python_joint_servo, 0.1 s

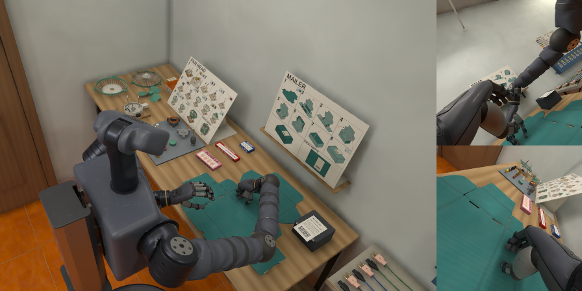R joints 64 10 -72 58 90 -62 -53, 582 47 17, 0 -1 -100, 0 100 -1, 25, tips 15 27 124, 21 66 125, 4 68 125, -12 71 122, -28 73 109. L joints 38 48 -103 140 -69 -72 94, 366 34 151, 77 -39 -51, -45 23 -86, 47, tips 15 -16 124, 21 -78 125, 4 -77 125, -12 -78 122, -28 -80 109. Torso joints 677. Base. Camera -190 -647 1211, 49 57 -66, 81 -58 9
right.servo_j([1.118, 0.171, -1.262, 1.014, 1.570, -1.087, -0.921])
right.gripper.move(0.025)
right.move_thumb(0.015, 0.027, 0.124)
right.move_index(0.021, 0.066, 0.125)
right.move_middle(0.004, 0.068, 0.125)
right.move_ring(-0.012, 0.071, 0.122)
right.move_little(-0.028, 0.073, 0.109)
left.servo_j([0.671, 0.831, -1.792, 2.451, -1.203, -1.251, 1.649])
left.gripper.move(0.047)
left.move_thumb(0.015, -0.016, 0.124)
left.move_index(0.021, -0.078, 0.125)
left.move_middle(0.004, -0.077, 0.125)
left.move_ring(-0.012, -0.078, 0.122)
left.move_little(-0.028, -0.080, 0.109)
torso.move(0.677)
base.move(0.000, 0.000, 0.000)

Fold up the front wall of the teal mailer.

right.servo_j([1.106, 0.165, -1.267, 0.990, 1.569, -1.085, -0.939])
right.gripper.move(0.030)
right.move_thumb(0.015, 0.025, 0.124)
right.move_index(0.021, 0.068, 0.125)
right.move_middle(0.004, 0.070, 0.126)
left.servo_j([0.605, 0.808, -1.835, 2.404, -1.188, -1.267, 1.641])
